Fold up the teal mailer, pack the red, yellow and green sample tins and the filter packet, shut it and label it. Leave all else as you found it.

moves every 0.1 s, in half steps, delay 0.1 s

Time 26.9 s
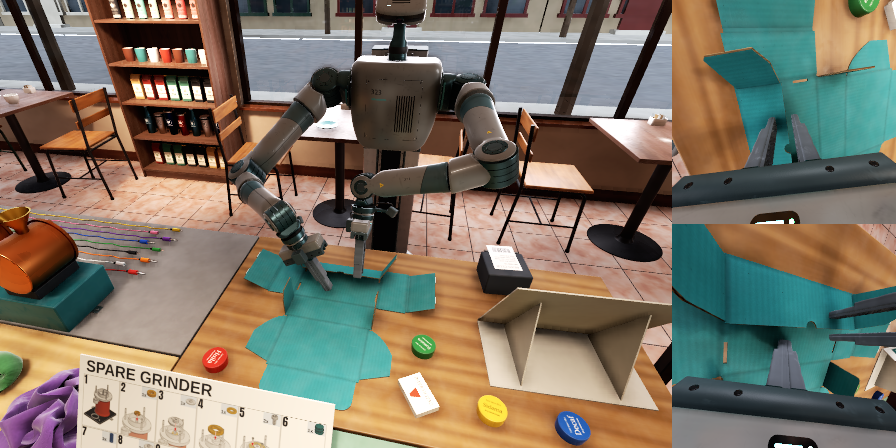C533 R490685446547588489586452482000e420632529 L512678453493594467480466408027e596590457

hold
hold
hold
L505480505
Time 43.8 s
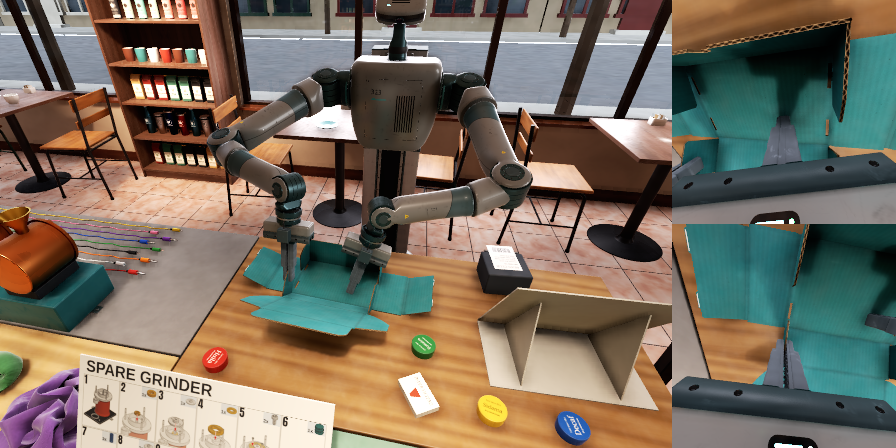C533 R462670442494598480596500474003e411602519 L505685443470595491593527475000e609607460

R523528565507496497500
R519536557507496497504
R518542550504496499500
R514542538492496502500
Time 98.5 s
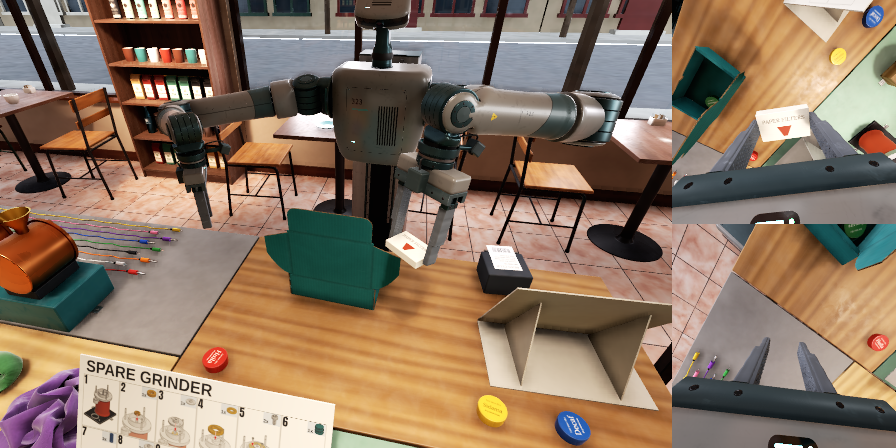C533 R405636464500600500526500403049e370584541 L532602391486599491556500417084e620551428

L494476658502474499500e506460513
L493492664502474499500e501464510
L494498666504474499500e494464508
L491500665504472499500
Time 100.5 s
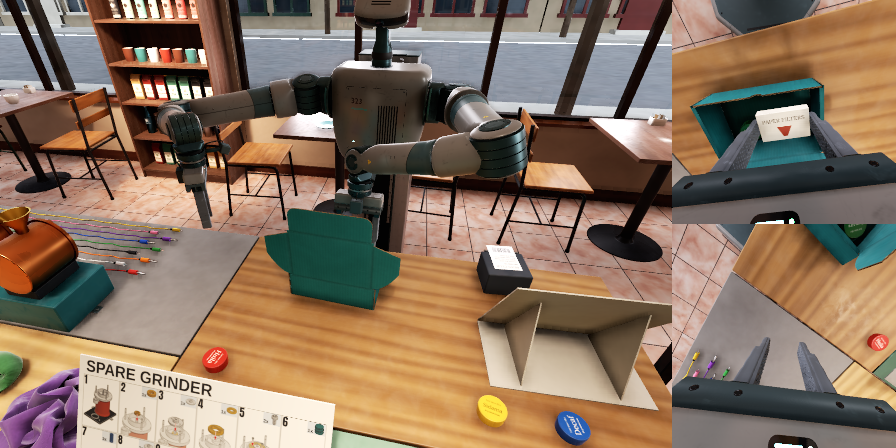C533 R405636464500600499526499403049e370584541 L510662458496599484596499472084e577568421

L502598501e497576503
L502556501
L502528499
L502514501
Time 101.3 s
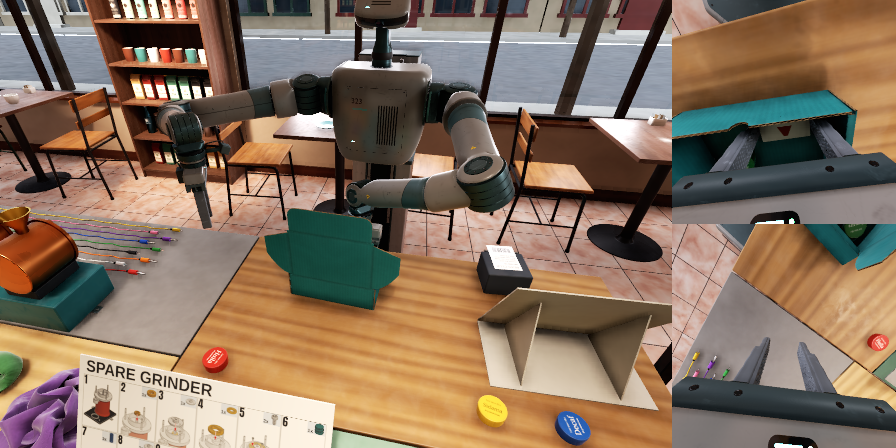C533 R405636464500600500526500403049e370584541 L510684458495598483596500472084e576585422

hold
hold
hold
L500492500
L500468500
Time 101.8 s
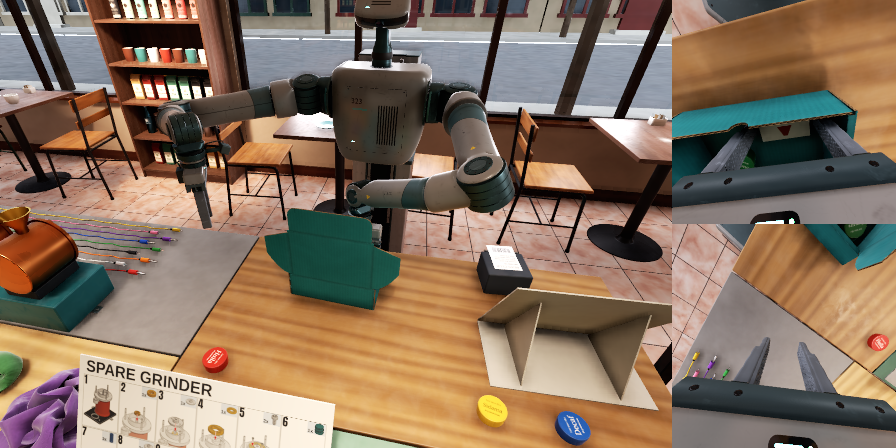C533 R405636464500600500526500403049e370584540 L510684458495598483596500472098e576585422

L501434498
L501392498e509416493
L501360498e515388496
L499342498e515374502
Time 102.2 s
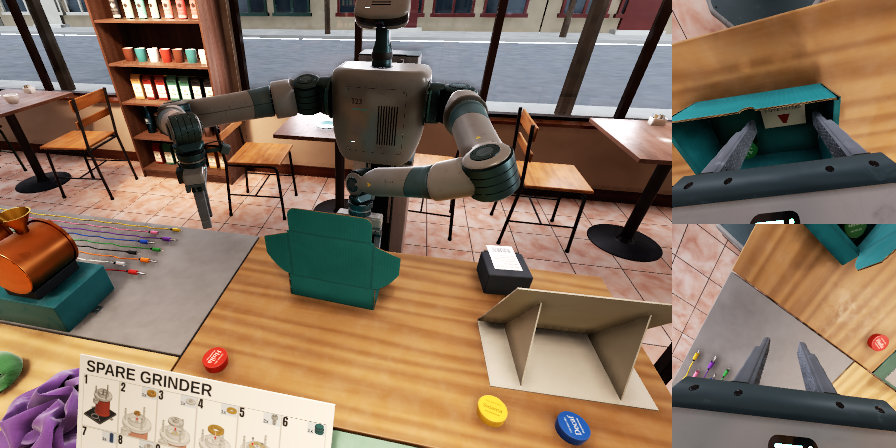C533 R405636464500600500526500403049e370584540 L510672457495598483596500472098e577578421

L501336498e521374508
L502336499e527378513
L502336499e527378521
L502336501
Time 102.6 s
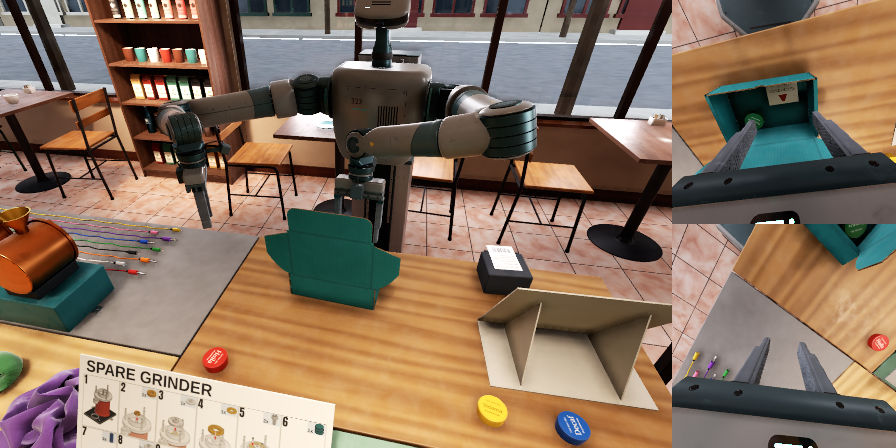C533 R405636464500600500526500403049e370584541 L510643457495598483596500472098e580556422

L506336498
L522344490502494499500
L545360475502488499500
L580402452502478499500
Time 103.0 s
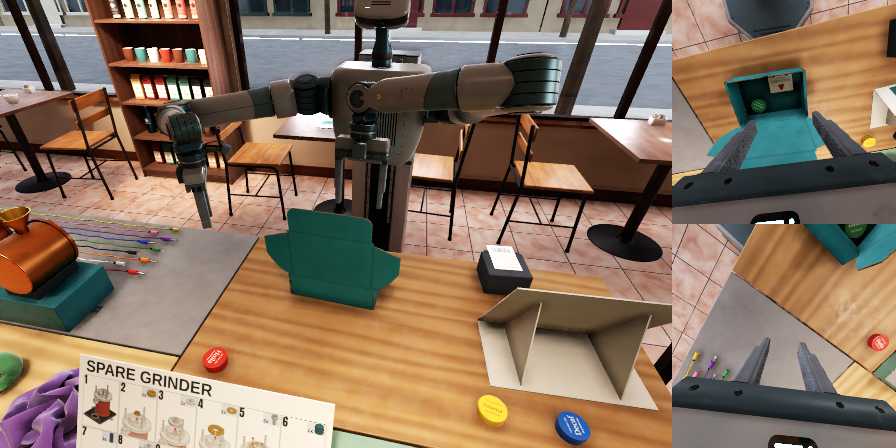C533 R405636464500600500526499403049e370584540 L512616456495598483596500474098e587536427

L611446431502470499500
L634480418502464499500
L641494411502462499500e655526526
L638498408499462498500
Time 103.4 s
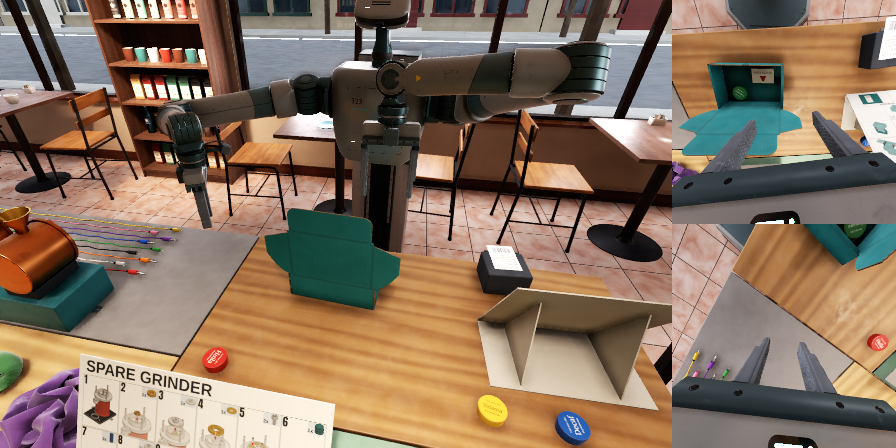C533 R405636464500600500526499403049e370584540 L530606444498599484600501491098e610533431

L628498401499464498500
L608500384499468498500
L588500366499470498500
L572502352499474498500
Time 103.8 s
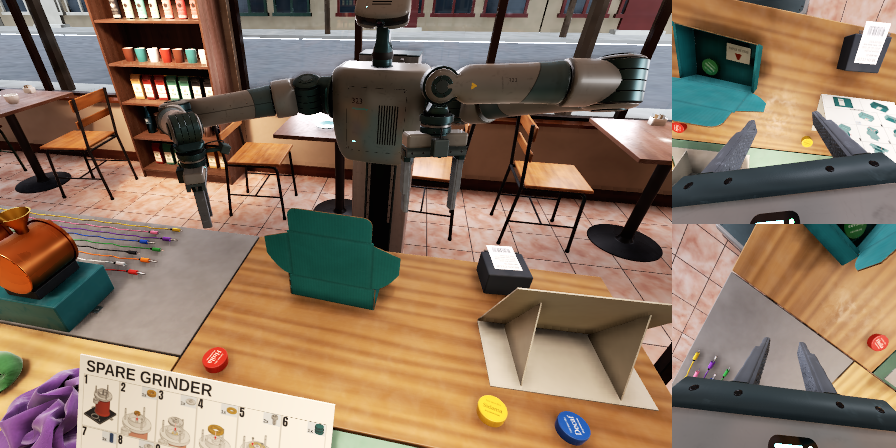C533 R405636464500600499526499403049e370584541 L551606426501599485599501512098e633538437

L559500345498476499500e515522502
L555500343498476499500e498516494
L553498343495476497500e484512488
L553500343495478497500e474516481
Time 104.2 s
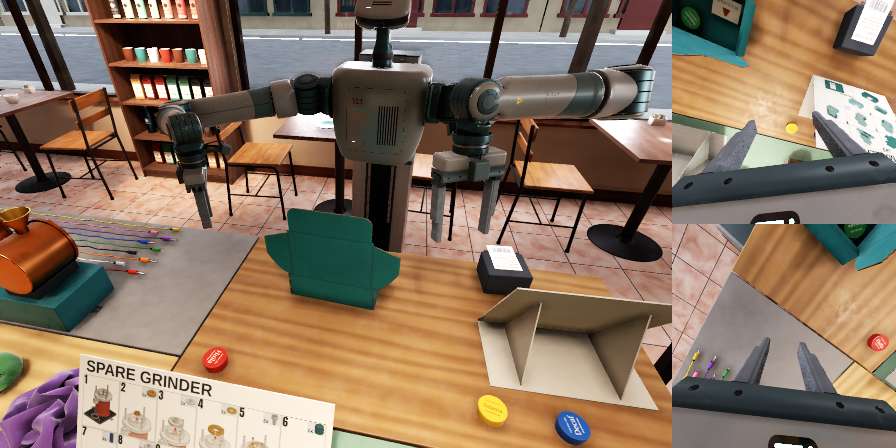C533 R405636464500600500526500403049e370584541 L561606399504599486596500526098e639543438

L552500341495478497500e464516477
L550500342496478499500e450510473
L549504344496478499500
L546530356496480499500
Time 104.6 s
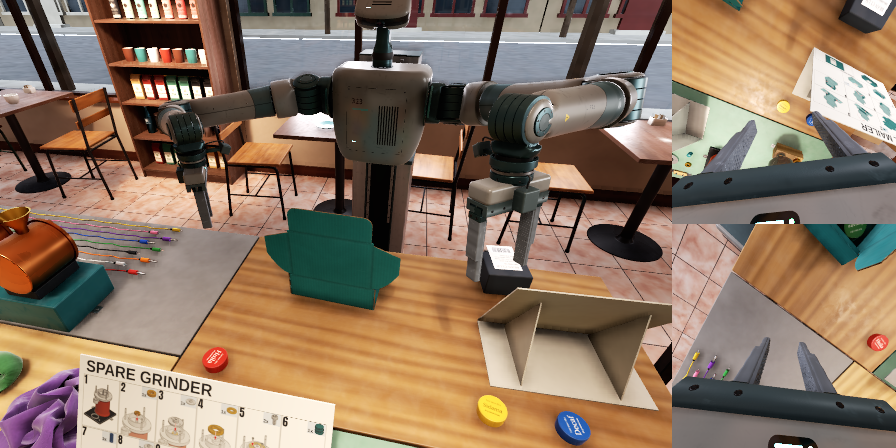C533 R405636464500600500526500403049e370584541 L570606372506599486592499539098e634545435

L539564376495482497500
L527608419
L515638458e482568480
L506656486496498499500e496574487
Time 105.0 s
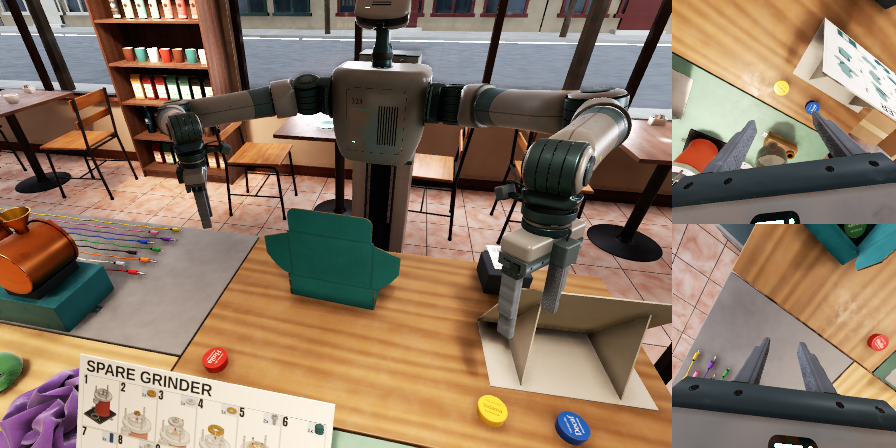C533 R405636464500600500526500403049e370584541 L576618353508599487588499548098e625552429

L501662498e497578488
L499664502e493580490
L499660502e487582489
L501638502e485572492
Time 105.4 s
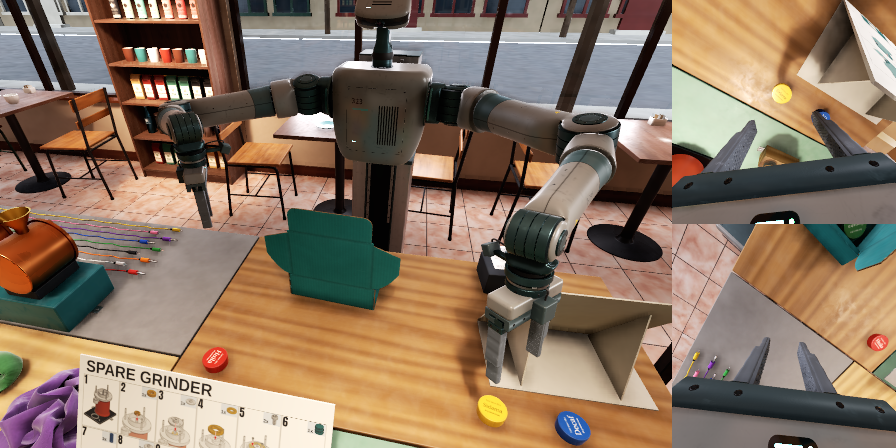C533 R405636464500600499526499403049e370584541 L577647352509599486588499548098e624564427

L501610502e484562494
L501564502e486538496
L499528502
hold
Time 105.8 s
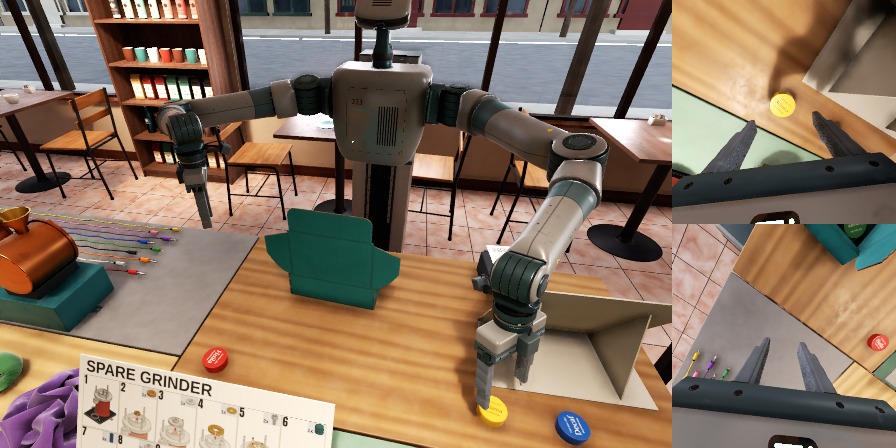C533 R405636464500600500526500403049e370584541 L577664351509599485588499548098e623575426

hold
hold
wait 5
L501500502e491494498
Le486480494
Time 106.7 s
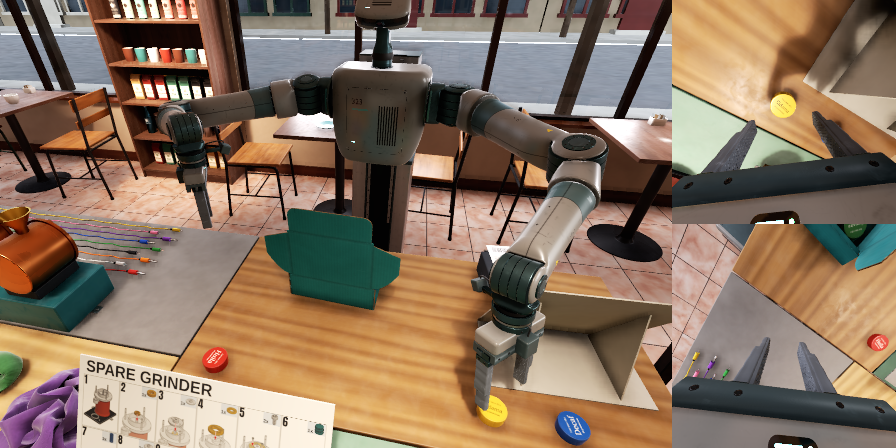C533 R405636464500600500526500403049e370584541 L577665352509598485588500548098e622575426

Re501500496 Le479464493
Le473456493
L501496502e469454492
Le467456493
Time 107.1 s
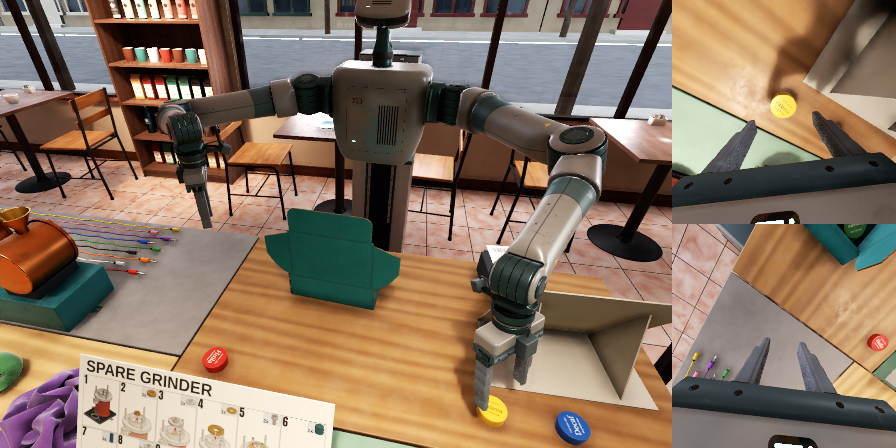C533 R405636464500600500526500403049e370584541 L577665352509598485588500548098e620570425

Le465458493
Le463460494
Le462460497
Le460462497
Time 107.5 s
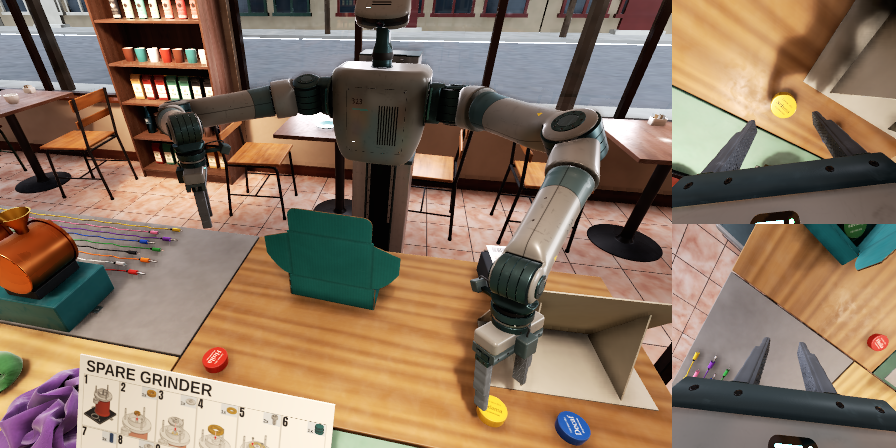C533 R405636464500600500526500403049e370584541 L576665352509598485588500548098e616561425

Le455464496
Le460472497
hold
hold
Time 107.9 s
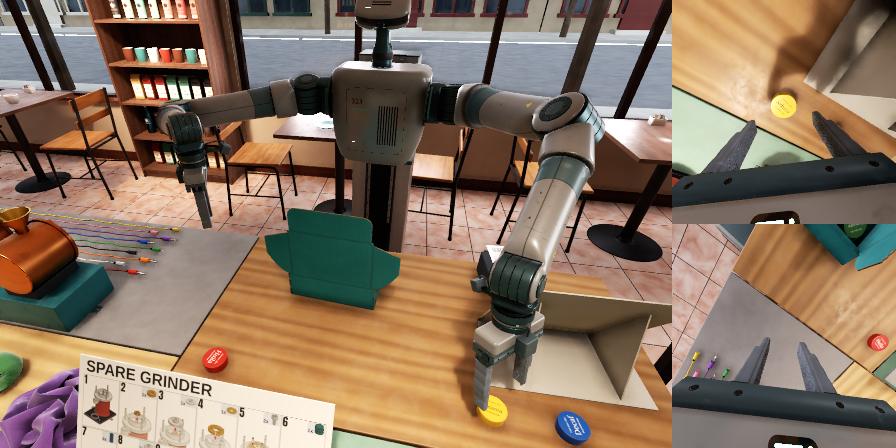C533 R405636464500600500526500403049e370584541 L576665352509598485588500548098e609554424

hold
hold
L504522505
L504548505e504552493
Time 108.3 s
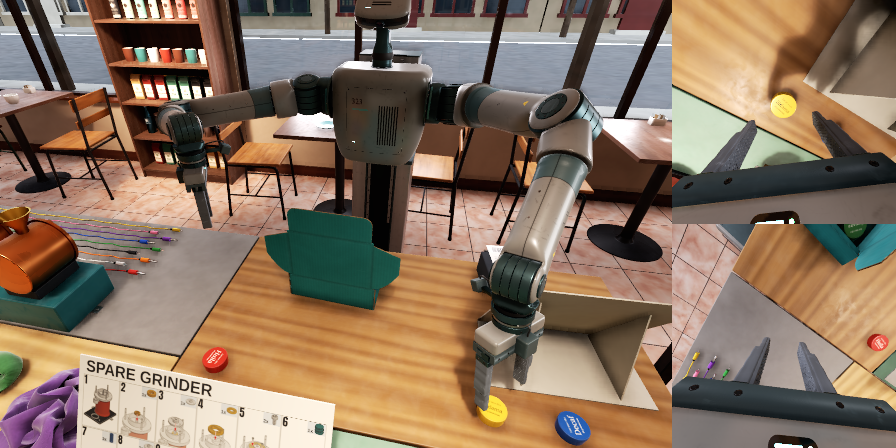C533 R405636464500600500526500403049e370584541 L576665352509598485588500548098e608553424

L504582505e509588489
L503600503e512606492
L504588505e509594495
L503558503e503566497
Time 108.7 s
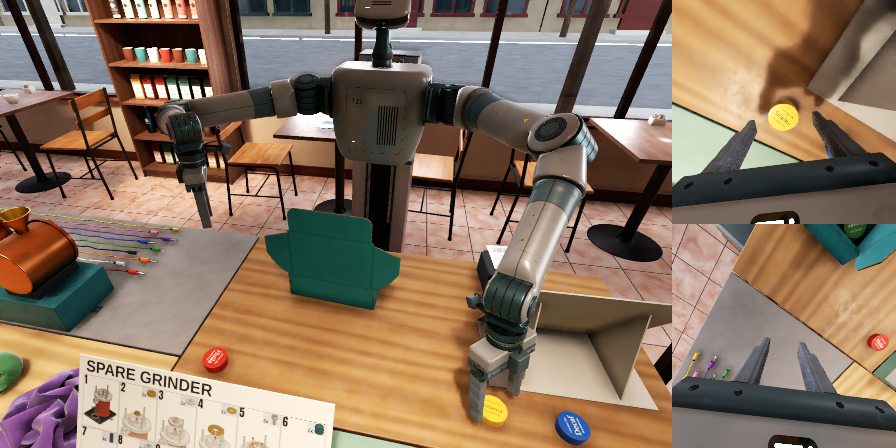C533 R405636464500600500526499403049e370584541 L577679352509599486588499548098e610564423

L501524502
L501506502
hold
hold
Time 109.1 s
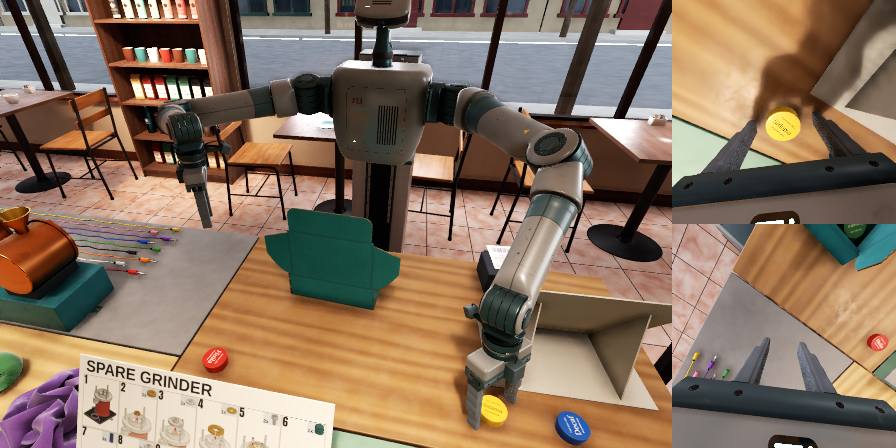C533 R405636464500600500526499403049e370584541 L577684352509598485588499548098e611572423

hold
L501498502500502500460
L502498501500500500460
L502498501498500501460
L501498502498500501460
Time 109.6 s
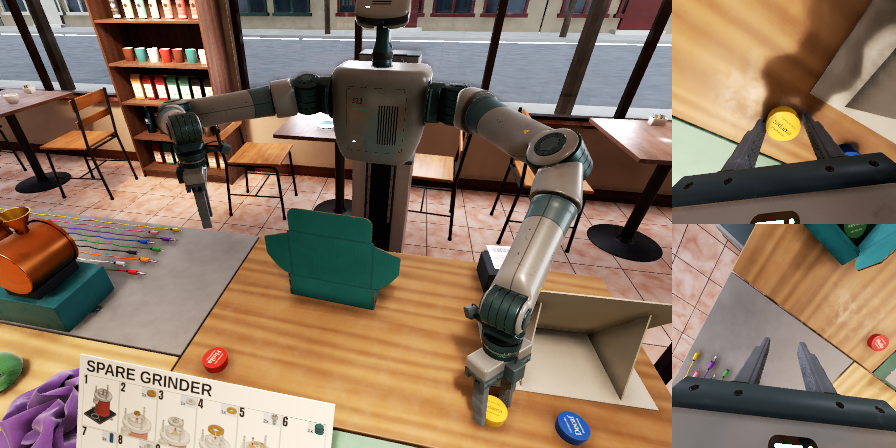C533 R405636464500600500526500403049e370584541 L577684352509598485588500548057e611572423

L501500502500500500490
L501500502500500500490
L501484502501500502490
L501454504501500502490e522494504
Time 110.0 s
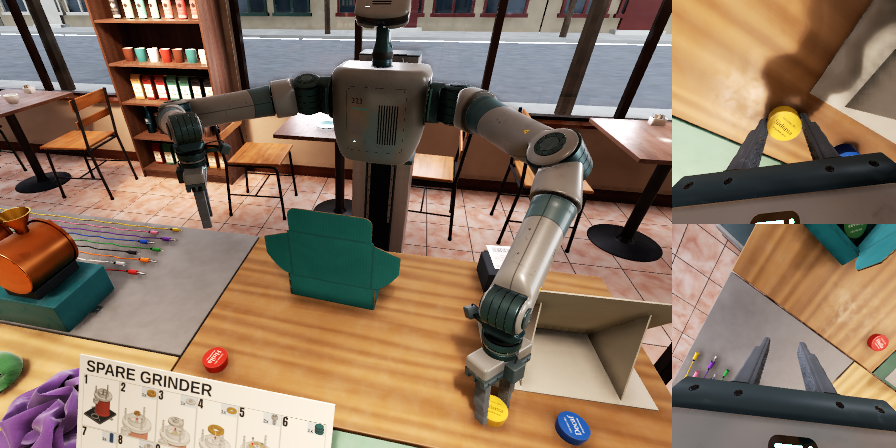C533 R405636464500600500526500403049e370584541 L577684352509598485588500548056e611572423

L496414509500502500500e543484511
L487376520500504500500e554470516
L478354531500508500500
L469346542502510499500
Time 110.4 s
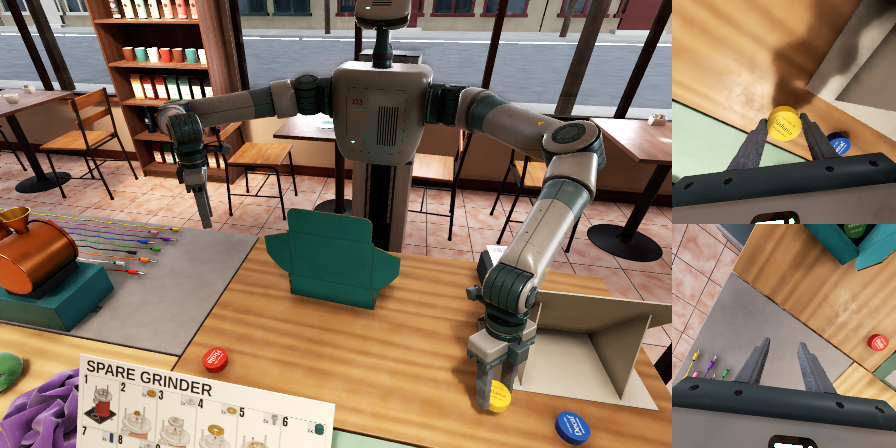C533 R405636464500600500526500403049e370584541 L575670354508598484589500547056e618568425

L464346550502512499500
L461348553502514499500e516418518
L462350555502514501500e510416520
L460350555502514501500e502416520
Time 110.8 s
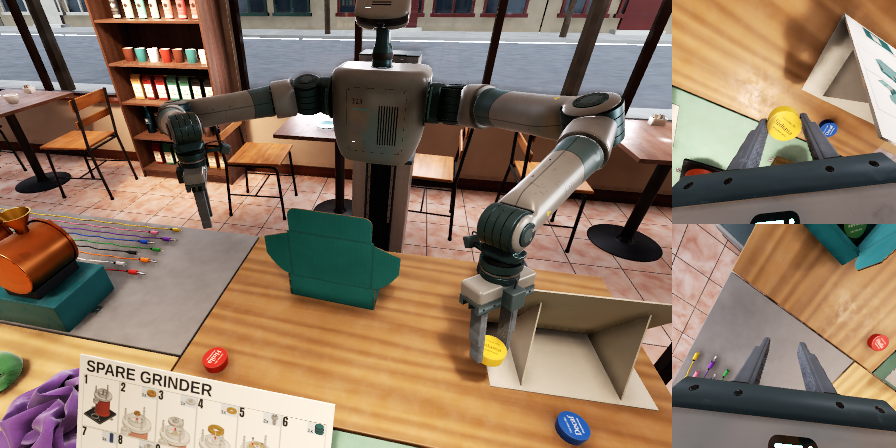C533 R405636464500600500526500403049e370584541 L569643362507598484592500540056e625555429

L460350555502514499500
L460348555502514499500
L456352558502514499500
L452358566504516499500e483430521
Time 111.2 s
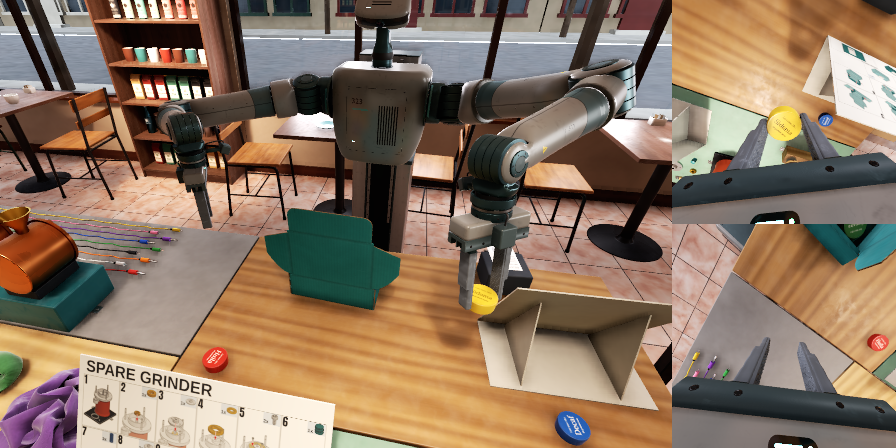C533 R405636464500600500526500403049e370584541 L562617371505598483595500532056e626541433

L440380580502520499500e479434521
L424412599502526501500e473442516
L413448617502530501500
L406476627502532501500
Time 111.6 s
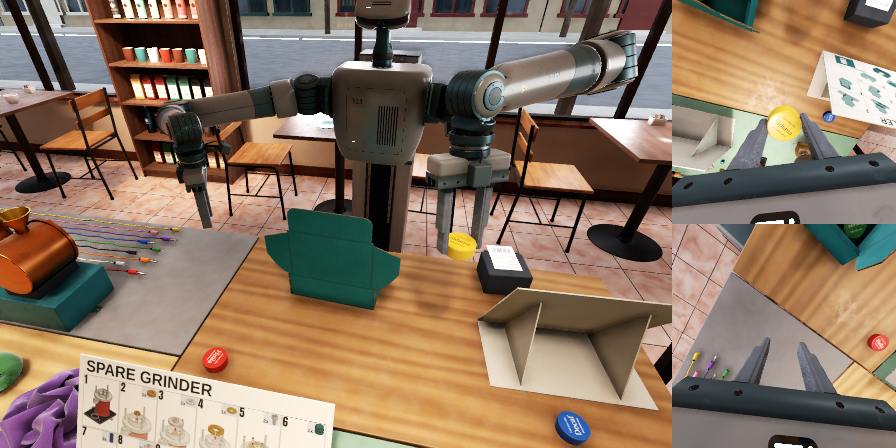C533 R405636464500600500526500403049e370584541 L551598385503599483598500520056e624529437

L402492630502532499500
L400498631502532501500e445472497
L401500633502534501500
L401500633501534502500
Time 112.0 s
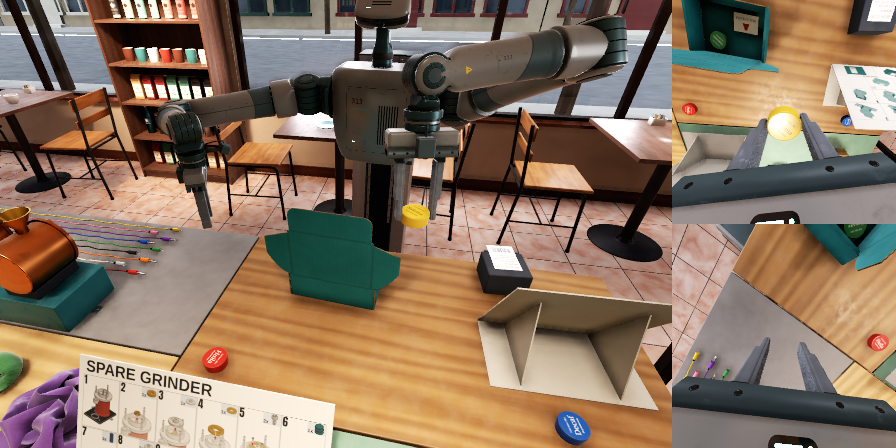C533 R405636464500600500526500403049e370584541 L534596407500599483600500501056e618523438

L401502633501534502500
L401506633501534502500e408474497
L410532620502530501500e407486494
L428572596500524500500
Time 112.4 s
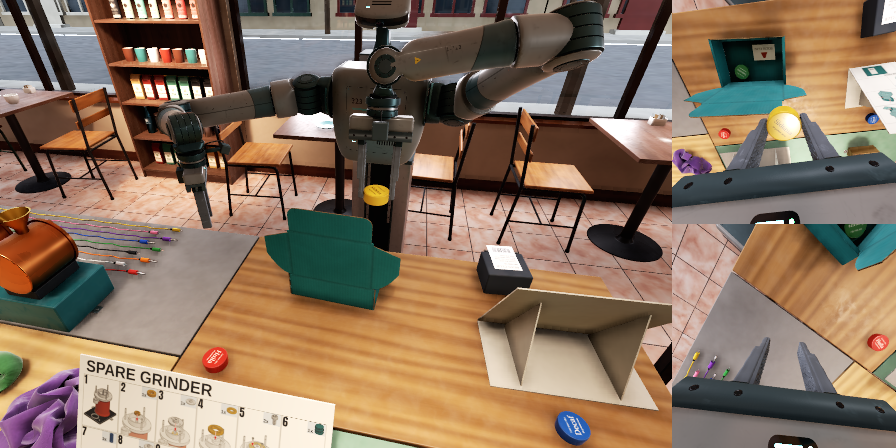C533 R405636464500600500526500403049e370584541 L516597429496598483598500480056e605518437

L452614566501516502500
L477644536
L494656514
L501660504e459588460
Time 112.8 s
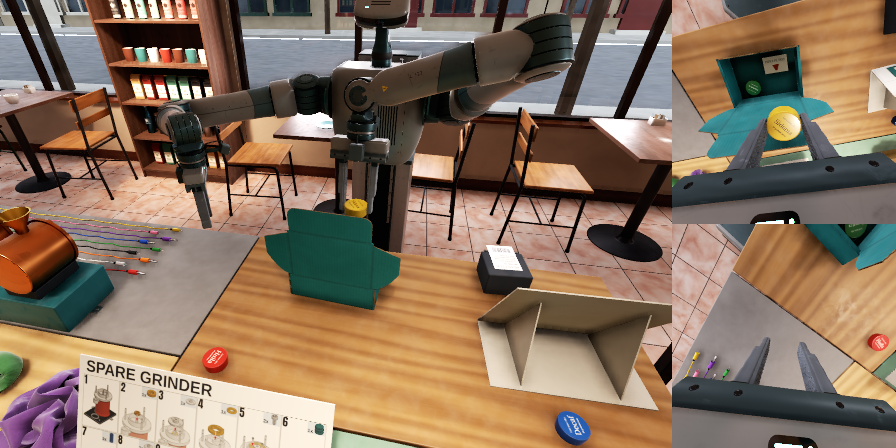C533 R405636464500600500526500403049e370584540 L508616440495598483596500472056e591522434

L503662503
L501660504
L502660506
L503660503e461616472
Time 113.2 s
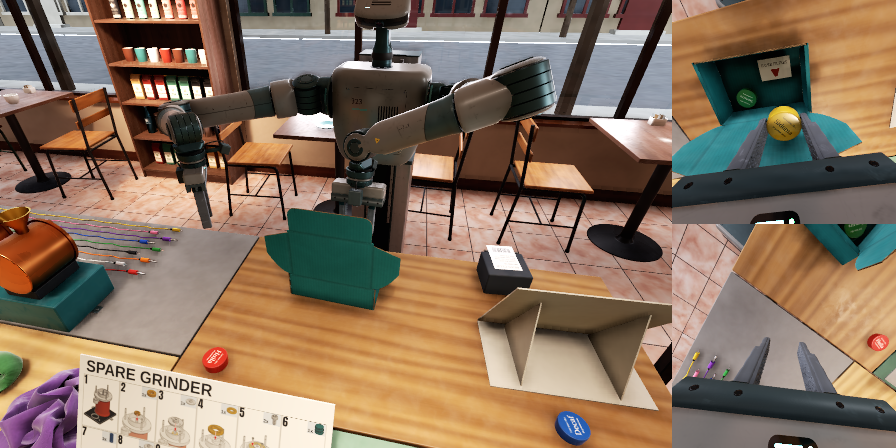C533 R405636464500600500526499403049e370584541 L508645440495599484596500472056e584538427

L504660501e466618476
L504660501e468622482
L503636503e476606488
L502594501
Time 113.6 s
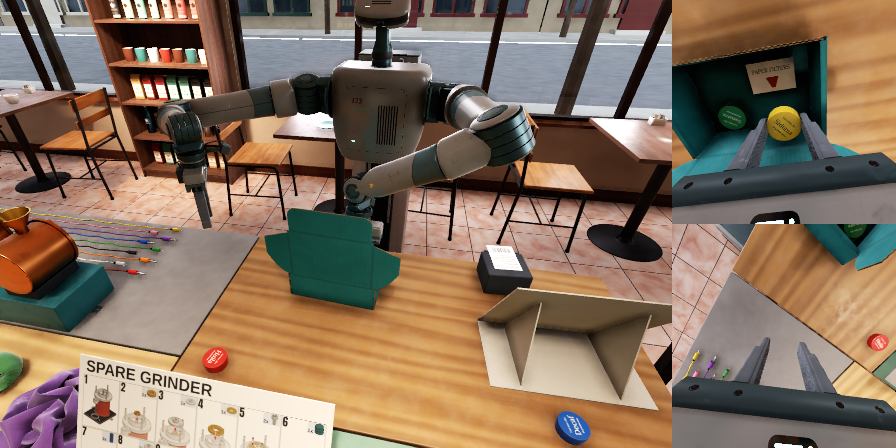C533 R405636464500600500526499403049e370584541 L508673440495599484596500472056e578559422

L501552502
L502526501
L502514501500500500500
hold
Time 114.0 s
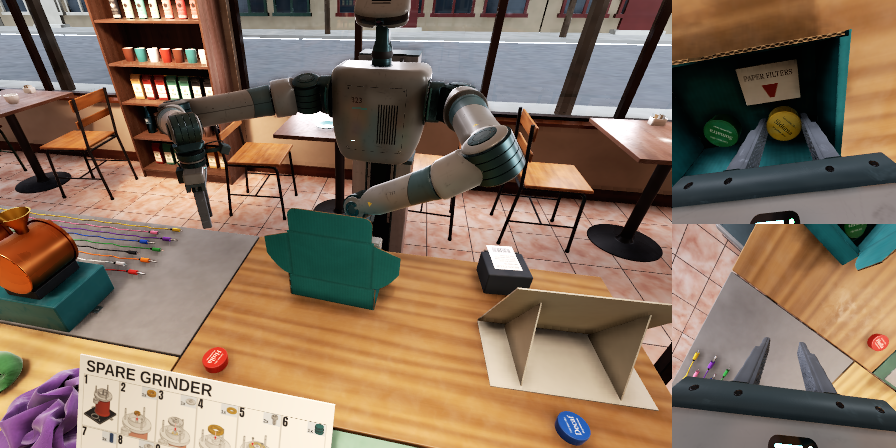C533 R405636464500600500526499403049e370584541 L508683440494598483596501471056e576569422

hold
hold
R509508474498490501500 L502500499500500500515
R516518441496478501500 L502494501
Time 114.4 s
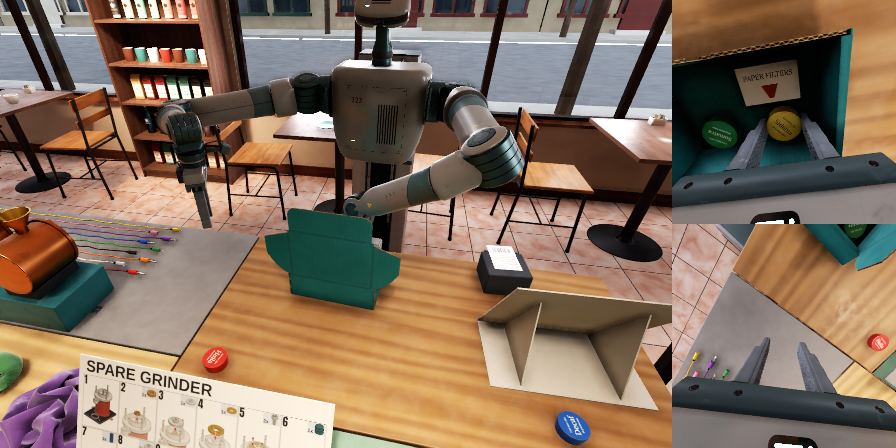C533 R405636464500600499526499404049e370584541 L508684440495598484596500471058e576570422

R526534401495464504500 L503470503
R532544374493454504508 L504436505
R536550358491448507500 L504396507e514420506
R536550352490446507508 L505366511e522396510
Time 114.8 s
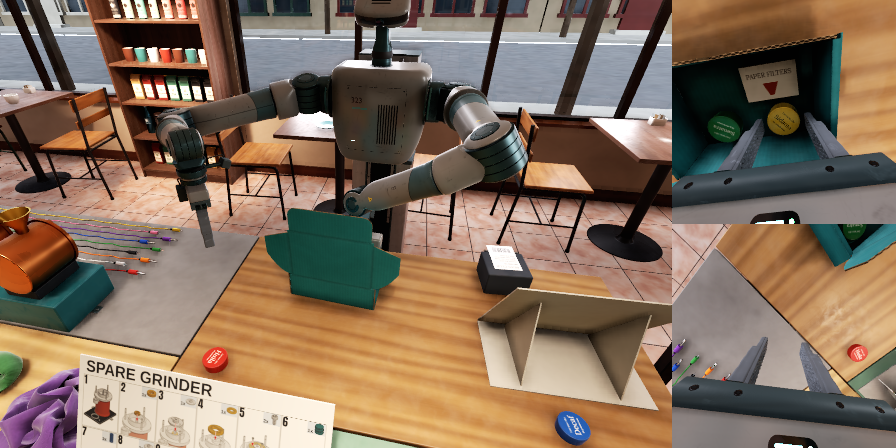C533 R409643447500600497547497412057e374587528 L508677440495598484596500471071e577567422

R536550352490444507500 L512348513500504500500e532382518
R536550350490444507508 L525348514501510498500e548384522
R538552350490444509500 L563374509505526494500
R537550348491446511508 L602404506506542492500
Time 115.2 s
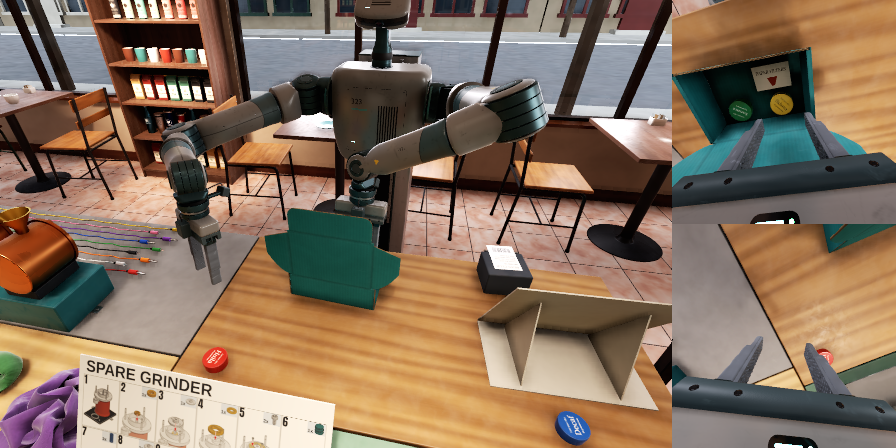C533 R414652421498600492573496432073e384592508 L510652442494598484595500468071e582548424

R538550350489446512500 L635438500509556489500
R536548352489446512507 L652460500509564489492e665476530
R530542373491452511500 L658474500511566488500
R523532400492462509506 L660478500511568488489
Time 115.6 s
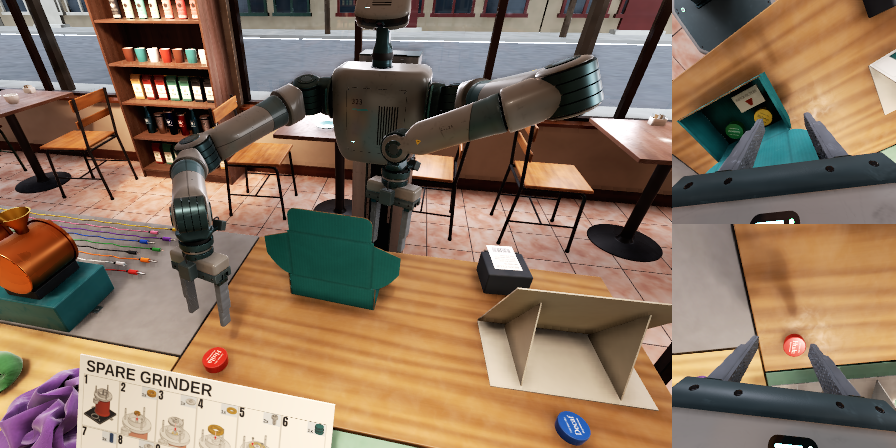C533 R421661395497599487591498459088e400595489 L533641442495599490579497439063e606538428

R514518440493478506500 L660478500511568488500
L656478501510568491491e667520573
L636480502510560493500e641522572
R498498501 L607486502509548495500e611532560
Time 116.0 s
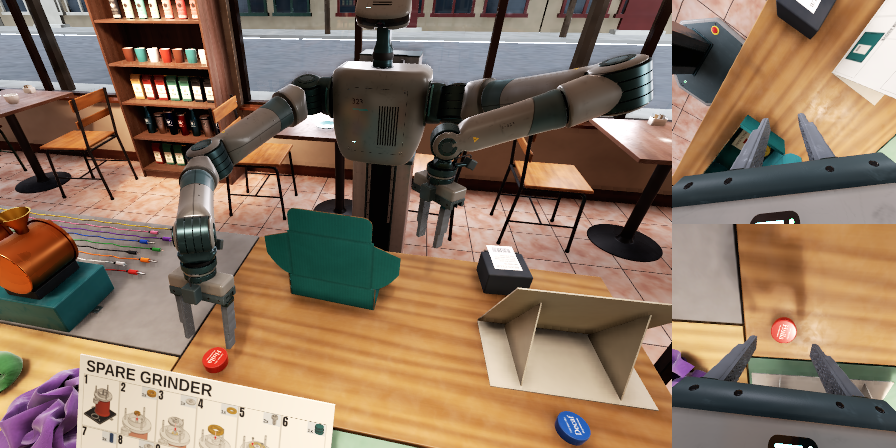C533 R423665384495599484596500471094e411595479 L560638441498600497549499413049e637539438

R498498501498500501500 L565492502e566530535
R498500501 L531498499503514497500
hold
L502498501
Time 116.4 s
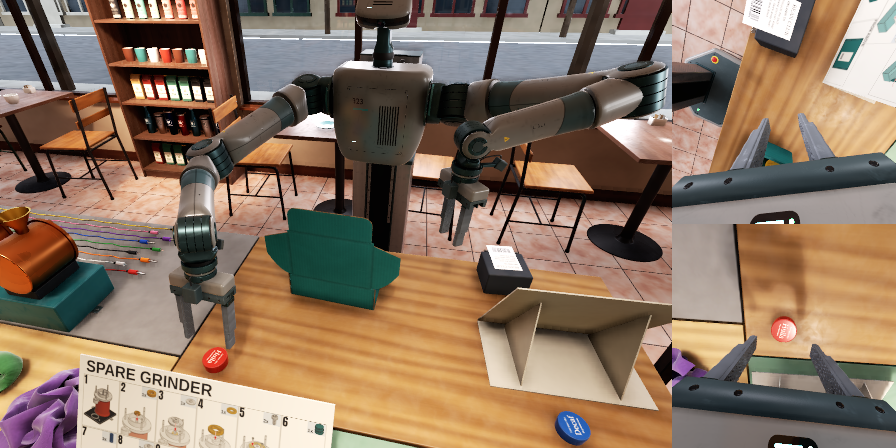C533 R423665384495598483596500471094e411595480 L571636441499600501533501406049e653544447

hold
hold
hold
R499498502
hold
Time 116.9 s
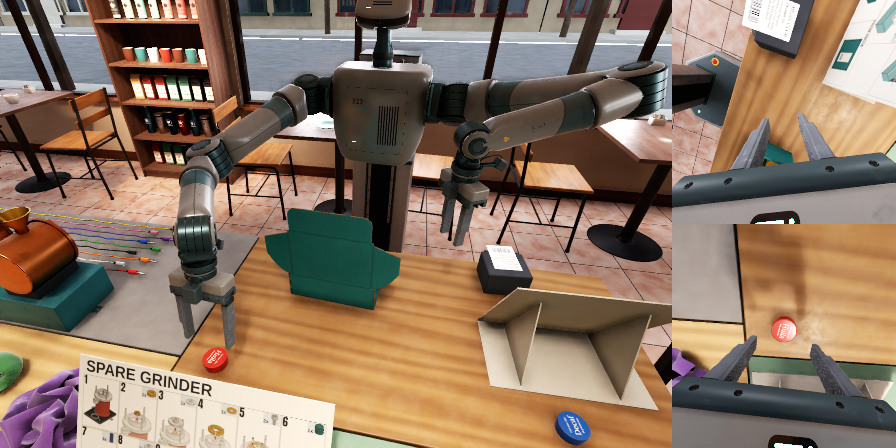C533 R423665384495598483596500471094e410595480 L571636441499600501533501406049e653544447

hold
R499498504
hold
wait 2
R499520502
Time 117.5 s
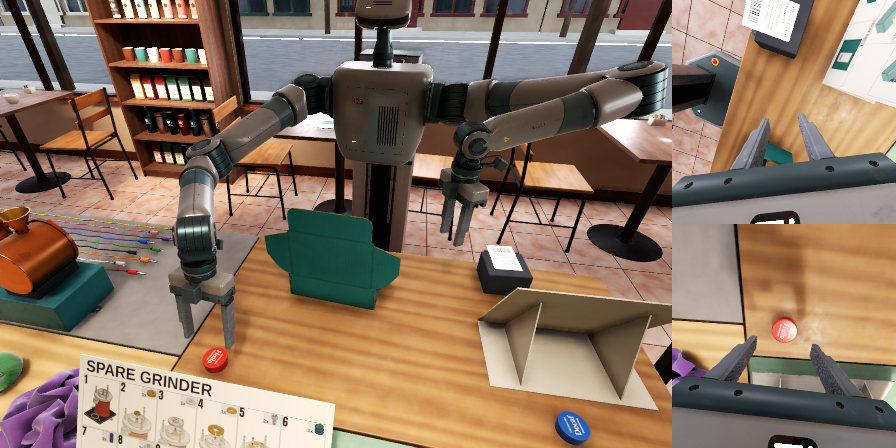C533 R423665384495598483596500471094e410595480 L571636441499600501533501406049e653544447

R499548502
R501582504
R501600504
R501584502
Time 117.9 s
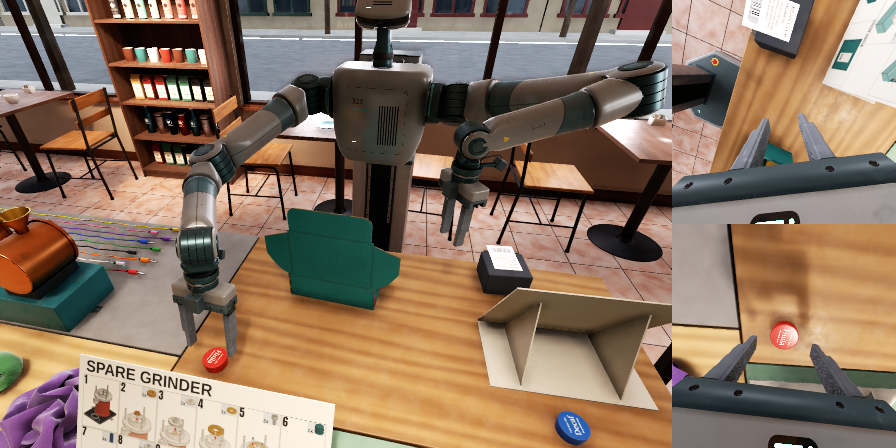C533 R423674385495599484596500471094e411599480 L571636441499600501533501406049e653544447

R499556502
R499524502
hold
L499498502
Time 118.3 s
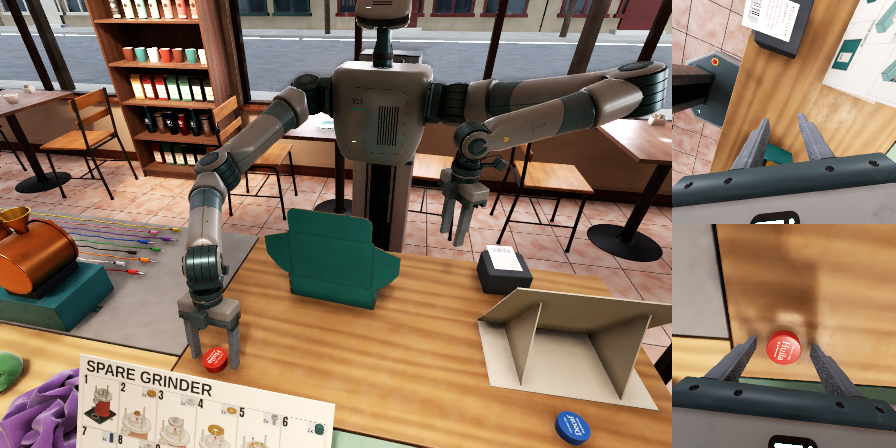C533 R423684385495599484596500471094e414604480 L571636441499600501533501406049e653544447

hold
hold
R501498502500500500460
R501498502500500500460
R501498502500500500460
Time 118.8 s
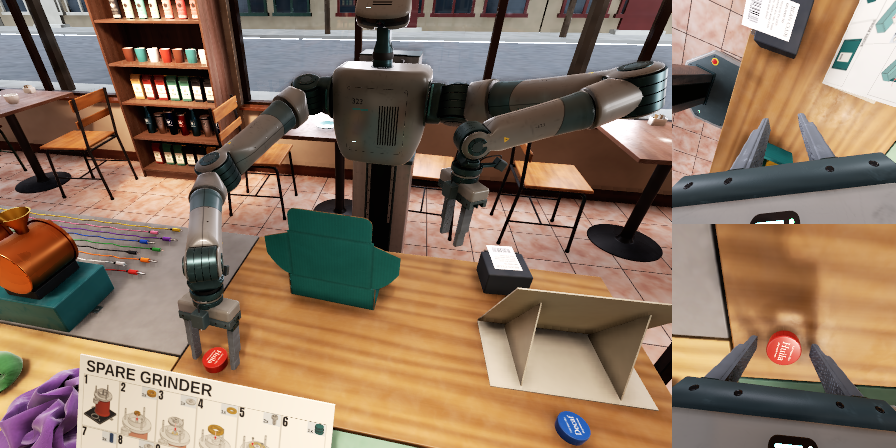C533 R423684385495598483596500471077e414605480 L571636441499600501533501406049e653544447

R499498502500500500460
R499498502500500500490
R499498502500500500490
R501480502500500500490
R501452504
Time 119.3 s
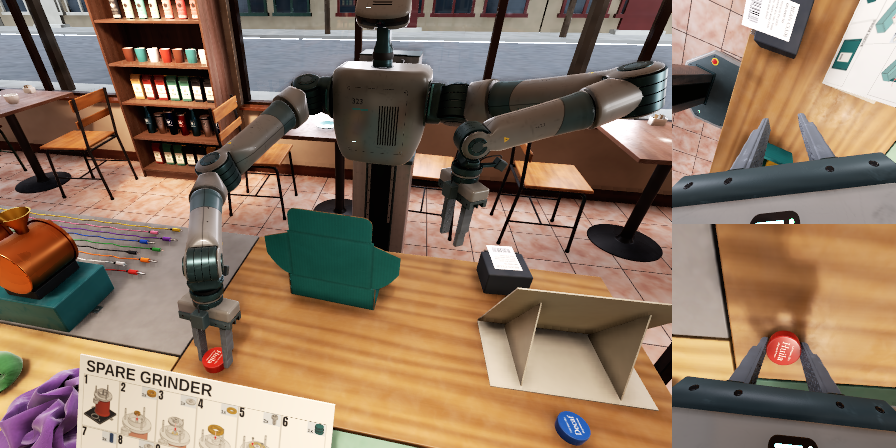C533 R423684385495599484596500471056e415605479 L571636441499600501533501406049e653544447

R505410509
R514374521
R524350533
R532342545
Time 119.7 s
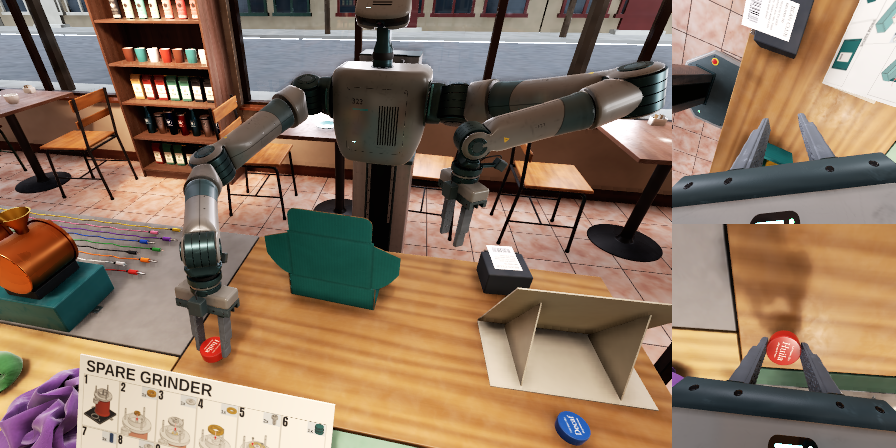C533 R424672385495598483596500471056e410599481 L571636441499600501533501406049e653544447

R538342552
R540342553
R540342553e481432507
R540342553e487434506
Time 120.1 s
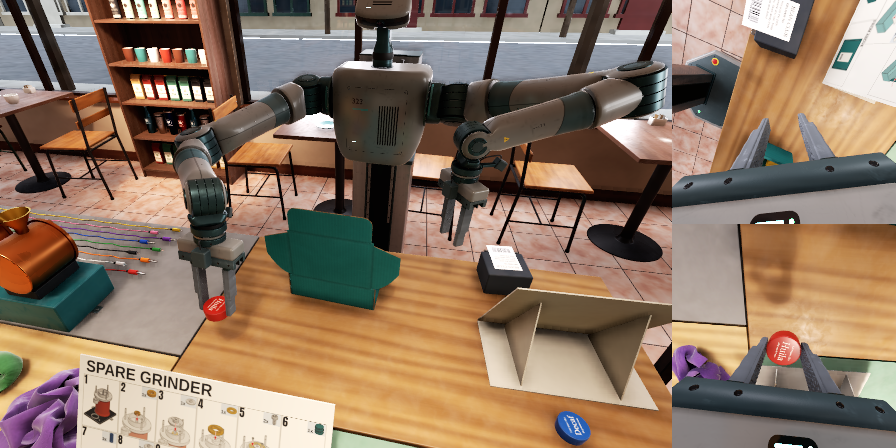C533 R430645393495598483596500471056e403586484 L571636441499600501533501406049e653544447

R538342553
R540342553e497414503
R546348558e498394507
R556358571e496380516
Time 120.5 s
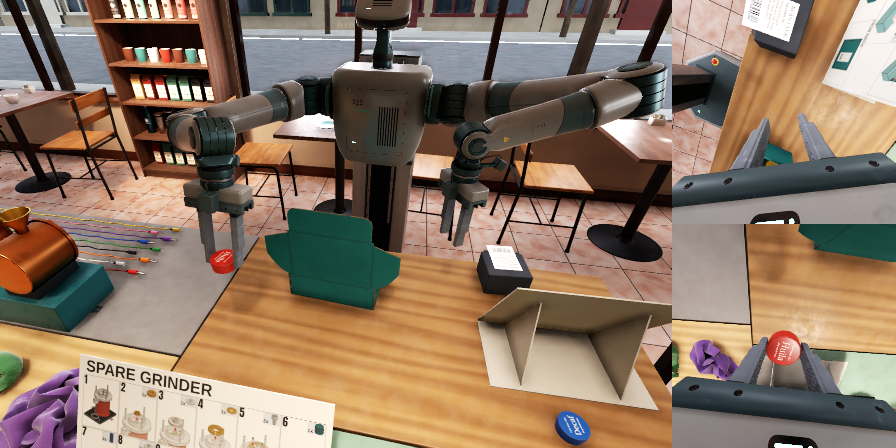C533 R436618402495598483596500471056e400573485 L571636441499600501533501406049e653544447

R570388590e491384527
R584428611e489416528
R597464626e492450521
R601486633e495476512
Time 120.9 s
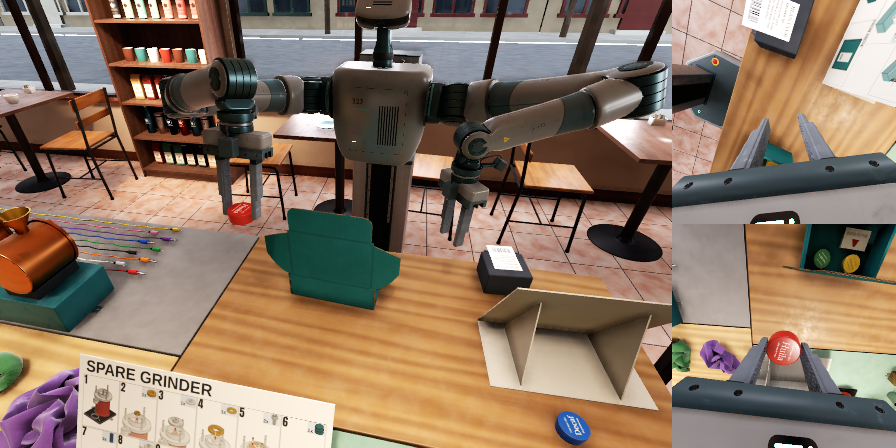C533 R448598415494598482596500471056e398554490 L571636441499600501533501406049e653544447

R603496635e503480503
R604500637
R606500638
R606500638
